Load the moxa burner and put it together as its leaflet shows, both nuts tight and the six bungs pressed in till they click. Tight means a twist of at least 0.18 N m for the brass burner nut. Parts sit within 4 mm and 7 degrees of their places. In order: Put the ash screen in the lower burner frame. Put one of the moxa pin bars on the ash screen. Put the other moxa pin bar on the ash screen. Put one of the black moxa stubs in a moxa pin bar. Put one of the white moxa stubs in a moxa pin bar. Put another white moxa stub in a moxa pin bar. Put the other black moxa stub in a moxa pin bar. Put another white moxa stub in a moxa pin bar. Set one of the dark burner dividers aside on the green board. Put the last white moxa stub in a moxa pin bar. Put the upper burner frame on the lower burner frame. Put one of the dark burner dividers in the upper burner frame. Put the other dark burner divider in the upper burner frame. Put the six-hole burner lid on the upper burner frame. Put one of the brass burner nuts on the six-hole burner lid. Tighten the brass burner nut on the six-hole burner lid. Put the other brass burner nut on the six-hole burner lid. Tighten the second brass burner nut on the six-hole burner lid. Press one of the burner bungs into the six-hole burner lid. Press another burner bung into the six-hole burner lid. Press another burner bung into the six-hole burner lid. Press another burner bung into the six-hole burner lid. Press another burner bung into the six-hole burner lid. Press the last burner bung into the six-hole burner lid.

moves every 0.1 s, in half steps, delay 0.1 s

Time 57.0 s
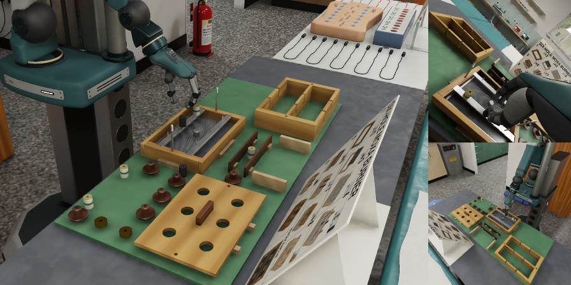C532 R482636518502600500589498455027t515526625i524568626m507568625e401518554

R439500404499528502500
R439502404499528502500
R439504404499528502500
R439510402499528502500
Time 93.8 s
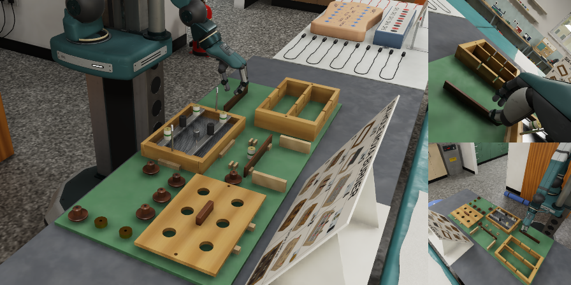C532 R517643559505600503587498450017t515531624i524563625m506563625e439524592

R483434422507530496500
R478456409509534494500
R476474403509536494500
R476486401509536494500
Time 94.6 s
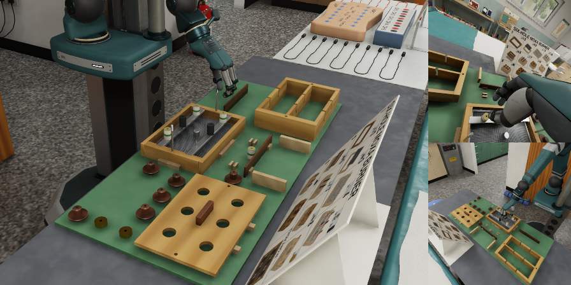C532 R509629522519598511552500415021t515529624i524565625m506565625e431523586

R471502392508534490500
R471502392508534490500
R472502396506532490500
R475502414504526491500
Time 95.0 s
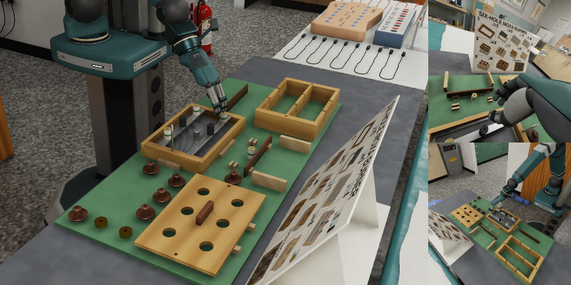C532 R505629500528595511529502404021t515529624i524565625m506565625e433527577

R481502437502518493500
R489502466501510498500
R493502487
hold
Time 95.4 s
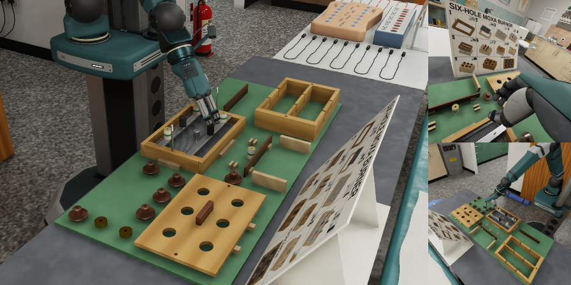C532 R502629489533594510518504402021t515529624i524565625m506565625e433530570

R498498499
hold
B495500500
B485500500
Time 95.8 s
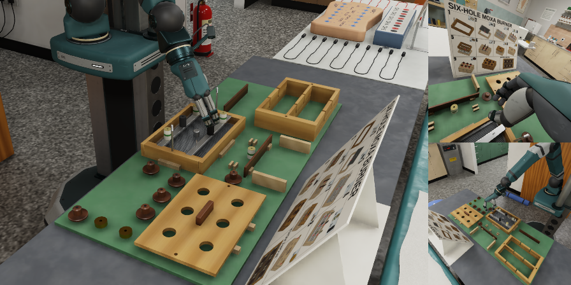C532 R502629488533594510518504402021t515529624i524565625m506565625e433530570

B474500500
B464500500
B456500499
B448500499
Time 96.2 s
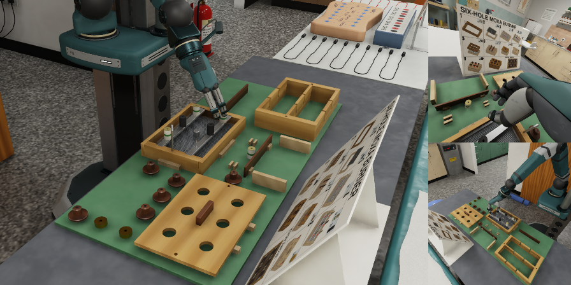C532 R507629499533594510518504402021t515529624i524565625m506565625e438530579

B442500499
B436500499
B434500499
B432500499
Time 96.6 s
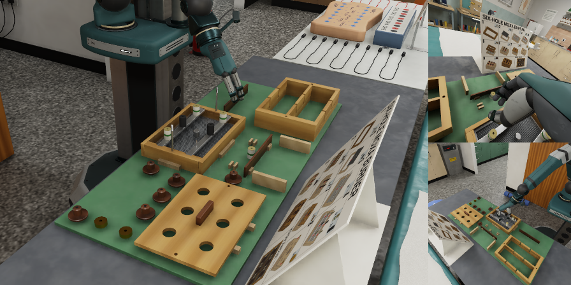C532 R519629522533594510517504402021t515529624i524565625m506565625e449530601

B433500499
B435500499
B439500499
B444500499
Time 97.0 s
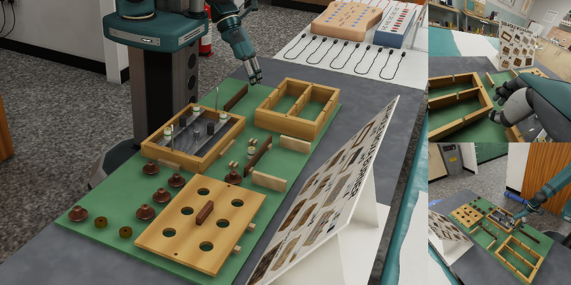C532 R532629548533594509517504402021t515529624i524565625m506565625e462530627

B451500500
B460500500
B469500500
B479500499
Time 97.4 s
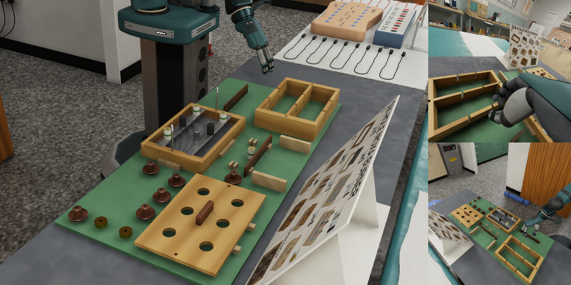C532 R541629565533594509517504402021t515529624i524565625m506565625e472530646

B490500500
hold
hold
hold
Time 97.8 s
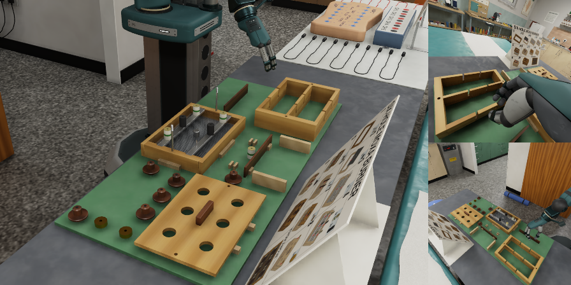C532 R542629568533594509517504402021t515529624i524565625m506565625e475530651

hold
hold
R493500473501508498500
R488500445502516493500
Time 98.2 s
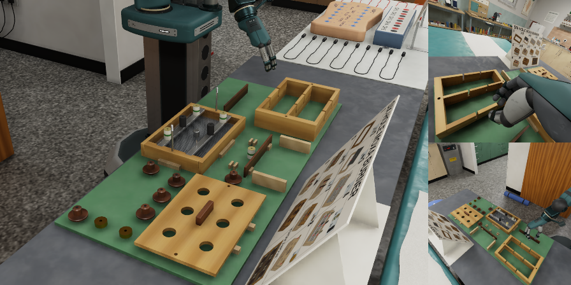C532 R542629568533594509516504401021t515529624i524565625m506565625e475530651

R480502418506524490500
R476502403508528490500
R474500393505530488500
R472500394505530486500
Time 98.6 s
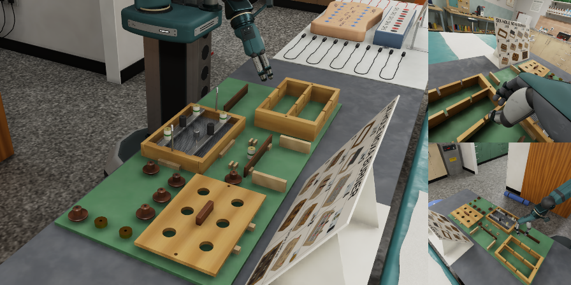C532 R539629550541591507499508400021t515529624i524565625m506565625e475535643

R471500392505530486500
R471502392505528486500
R471504392503528487500
R472508394503526487500
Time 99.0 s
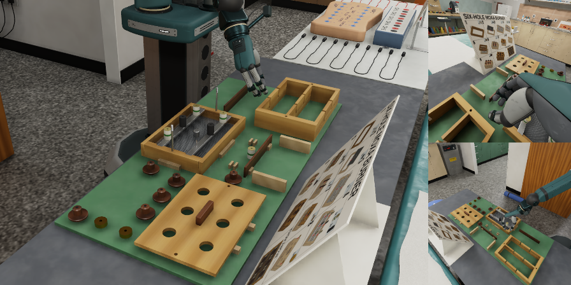C532 R534629527550586501478513403021t515529624i524565625m506565625e476546630

R472516394503526487500
R473528398503526487500
R476550411501522487500
R481566428499518490500
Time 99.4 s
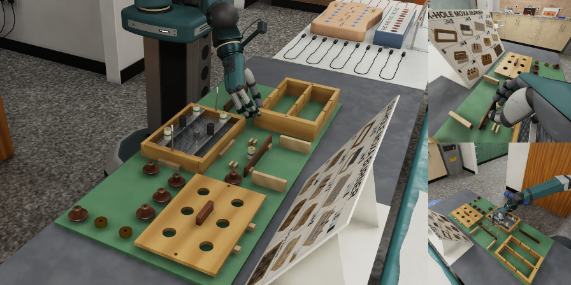C532 R529634504558581493462519409021t515529624i524565625m506565625e476564617

R488566456500510494500
R492554479499506496500
R496530493
R497510497
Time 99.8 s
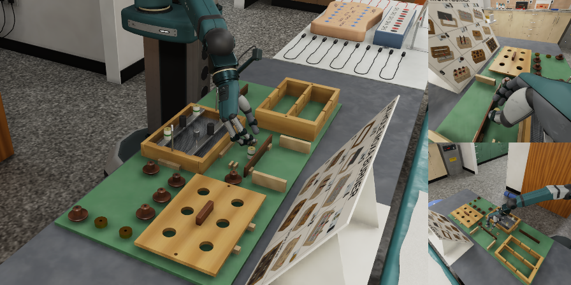C532 R527646496560579489457521412021t515529624i524565625m506565625e476583610

hold
hold
R498506501504502499500
R498516501508506498500
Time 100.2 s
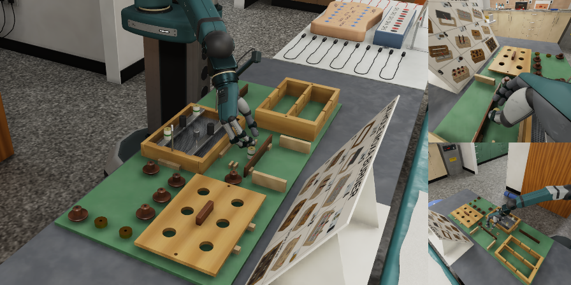C532 R527647496560579489457521412021t515529624i524565625m506565625e476584610

R500530500507506496500
R500538500503504497500
R500532500502502499500
R500522500
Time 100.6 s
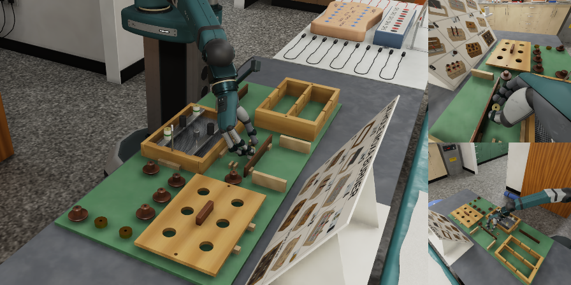C532 R527654496561578490454526415021t515529624i524565625m506565625e476589609

R500512500
hold
hold
Rt500505500i500495500m500495500
hold
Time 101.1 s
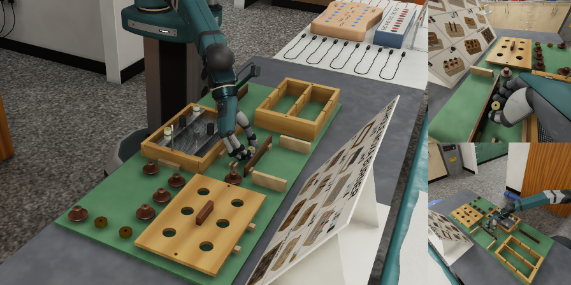C532 R527656496561578490454526415021t515529624i524565625m506565625e476592609

Ri500494500m500495500
Ri500494500m500495500
Ri499498499m500499499
Rt501506498i499498498m500498498
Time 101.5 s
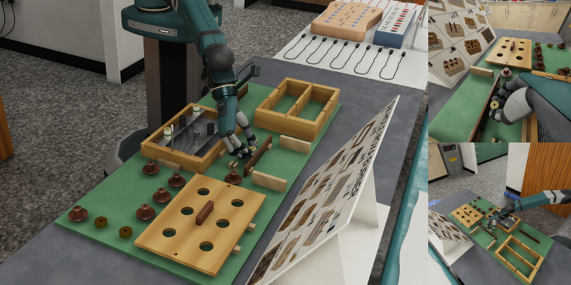C532 R527656496561578490454526415013t515532624i525560626m506560626e476592609

Rt501508498
Ri499497499m500497499
Ri499496499
Ri499495499
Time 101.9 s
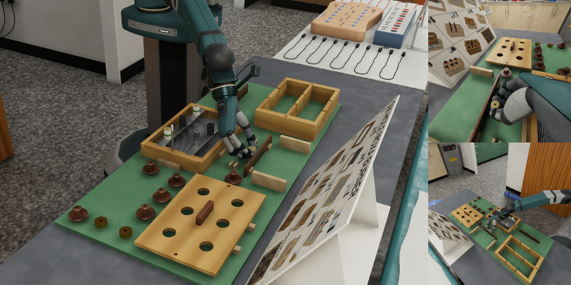C532 R527656496561578490454526415012t515534624i524560625m506560625e476592609

R498496501
R500476506
R504452515500498500500
R510438537499494502500
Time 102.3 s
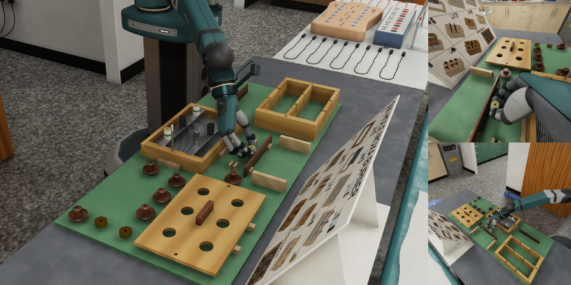C532 R527654496561578490454526415012t515533624i524560625m506560625e476589609

R514440562499490504500
R520452582499488504500
R523468595500486506500
R526484599502484506500
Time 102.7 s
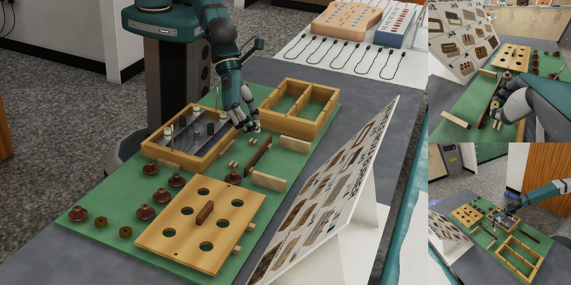C532 R530642508560579493459524412011t515533624i524560625m506560625e476566617

R529492600502484506500
R529498602500482506500
R529500602500482506500
R526500599500482506500
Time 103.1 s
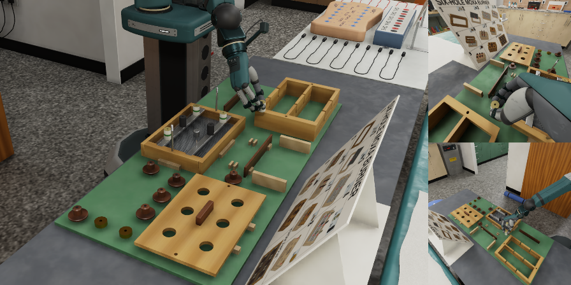C532 R535640530558582499469522408011t515533624i524560625m506560625e477550628

R527500594500482506500
R522500577499484504500
R517500556501490504500
R512500530502494501500
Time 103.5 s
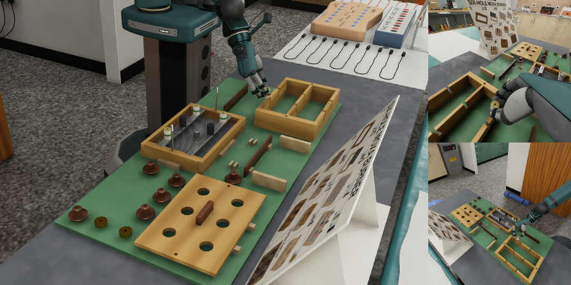C532 R539639549554584505480519404011t515533624i524560625m506560625e477541637

hold
hold
hold
R501500502
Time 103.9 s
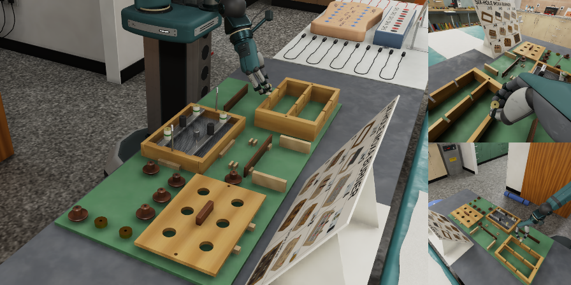C532 R541640553553584507482520404011t515533624i524560625m506560625e478539639

B504500500
B511500500
B520500500
B528500500
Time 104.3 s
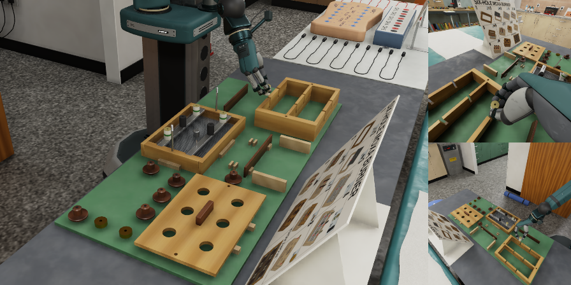C532 R539639551553584507482520404011t515533624i524560625m506560625e477539637

B535500501
B542500501
B548500501
B554500501
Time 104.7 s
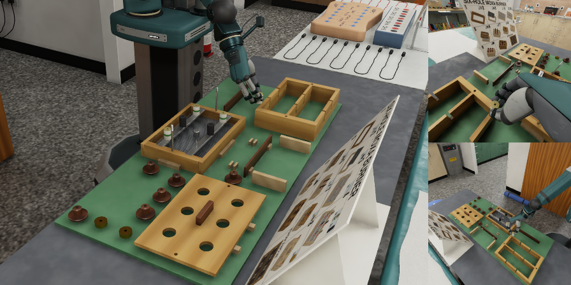C532 R532639536553584507482520404011t515533624i524560625m506560625e470539624

B559500501
B564500501
B567500501
B570500501
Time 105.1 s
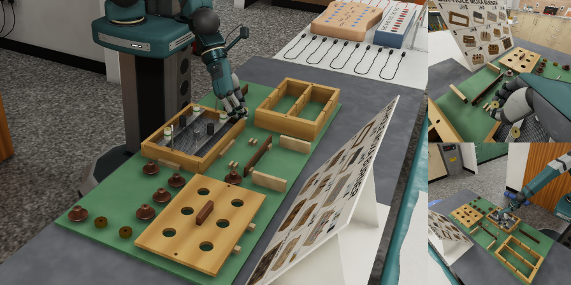C532 R520640513553584508482520404011t515533624i524560625m506560625e459539602

B572500501
B572500501
B571500501
B569500501
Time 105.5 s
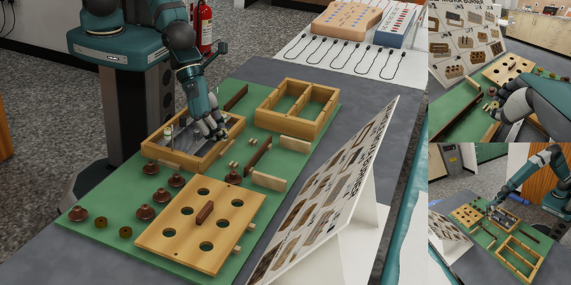C532 R507640486553584508482520404011t515533624i524560625m506560625e445539575

B567500501
B564500501
B559500501
B555500501
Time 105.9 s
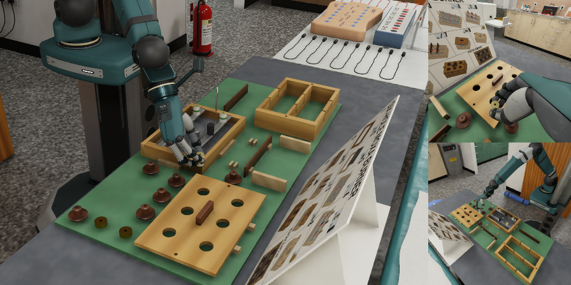C532 R494640461553584508483520404011t515533624i524560625m506560625e432539549

B549500501
B543500501
B536500501
B529500501
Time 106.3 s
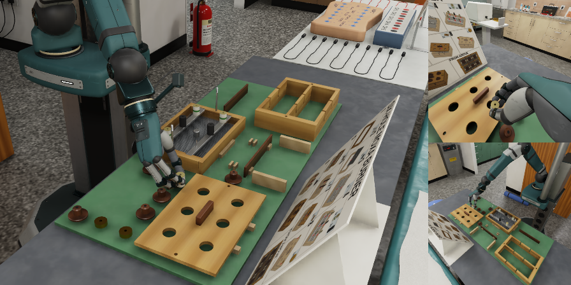C532 R485640443553584508483520404011t515533624i524560625m506560625e422539529

B521500500
B512500500
hold
hold
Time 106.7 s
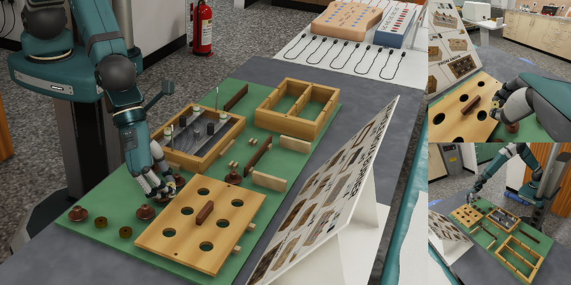C532 R482640436553584508483520403011t515533624i524560625m506560625e418539521

Ri500497499
hold
hold
hold
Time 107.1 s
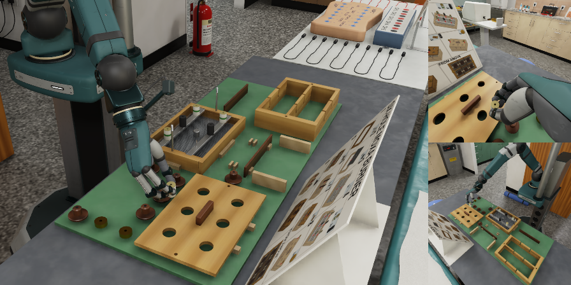C532 R482640436553584508483520403012t515533624i524560625m506560625e418539521

R505500526500498500500
R510500553499496498500
R514498577499492496500
R516500593499490496500
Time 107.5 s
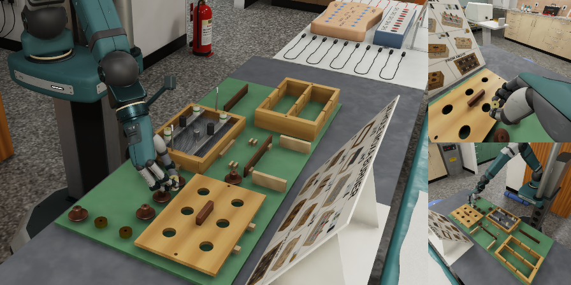C532 R483640443554584509485520403011t515534624i524560625m506560625e418537524

R519500603499488496500
R522500606499488496500
R522500606501486496500
R521500604501486498500
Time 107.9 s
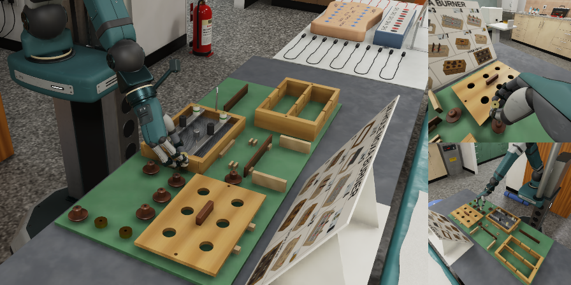C532 R487640465556582513494519402011t515534624i524560625m506560625e417531534

R523500603501486496500
R522500600501486496500
R520500582501488498500
R514502560501490498500
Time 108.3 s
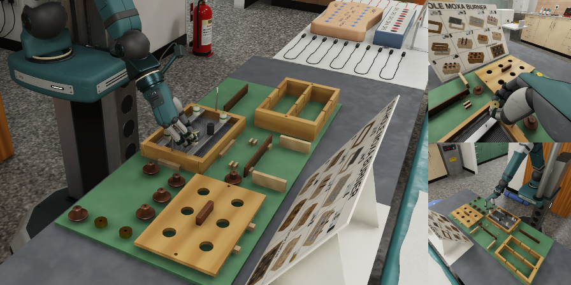C532 R491640486556581518505519402011t515534624i524560625m506559625e416526543

R509502533
R506500513
hold
hold
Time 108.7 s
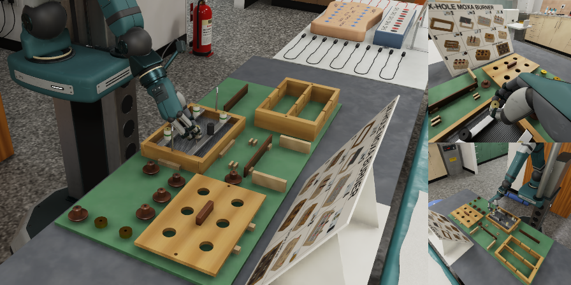C532 R492640492556580520508519402011t515534624i524560625m506559625e416525545

hold
hold
R500500500497500497500
R500500500494500493500
R501502502494500491500
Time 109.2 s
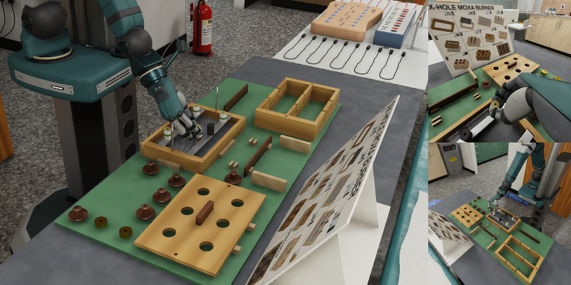C532 R493640492557580520508518402011t515534624i524560625m506559625e416525546

R501504502494500491500
R500502500
hold
hold
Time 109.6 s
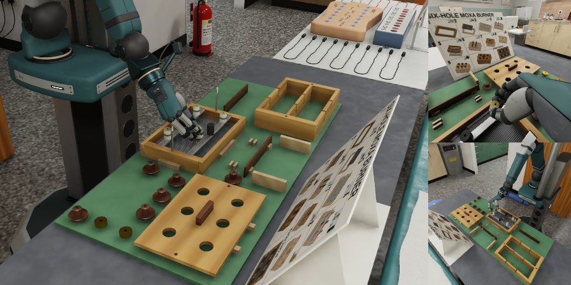C532 R493640492561577516509514401011t515534624i524560625m506559625e417526545

R500500500499496504500
R500500500498494509500
R502498499499490513500
R501496498498486517500
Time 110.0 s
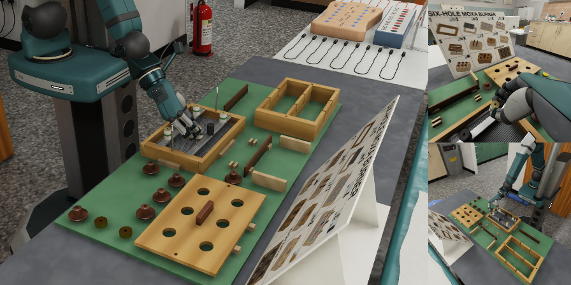C532 R493640492558579517511513402011t515534624i524560625m506559625e417526545

R501496498499484521500
R501496498500482523500
R502498499501484518500t502506498i499495499m500499500
R502498499500488515500
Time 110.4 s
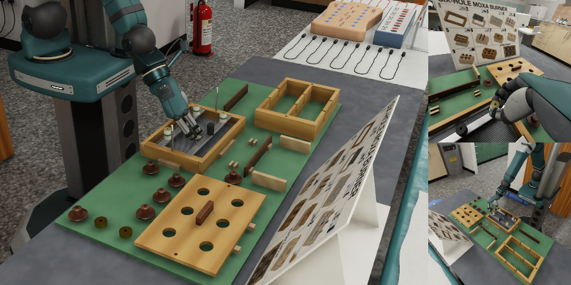C532 R493640492544587523520515403011t515534624i524560625m506559625e416525545

R502498499501490510500
R500498500500494508500
hold
R500500500
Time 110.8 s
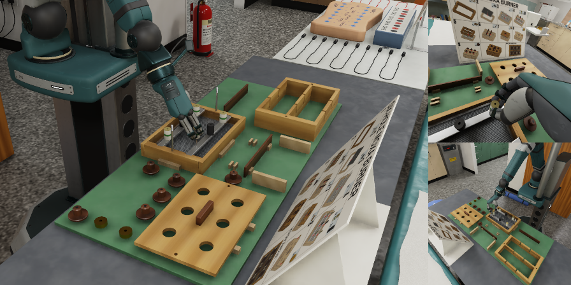C532 R493640492534590526526517405010t515534624i525560626m506559625e417526545

R500500500500500500500
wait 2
R500500500495498497500
R500500500492496494500
R499500502490496492500
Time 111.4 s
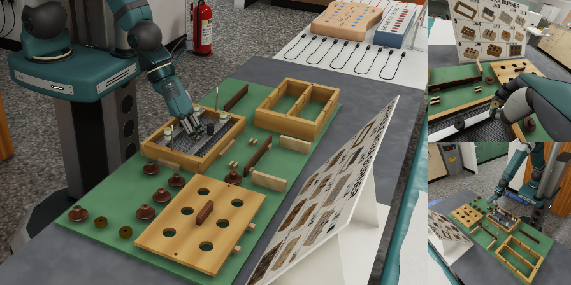C532 R493640492534591525527516405010t515534624i525560626m506559625e417526545

R499500502490496492500
R499500502490496492500
R498500501492496494500
R498500501495498497500
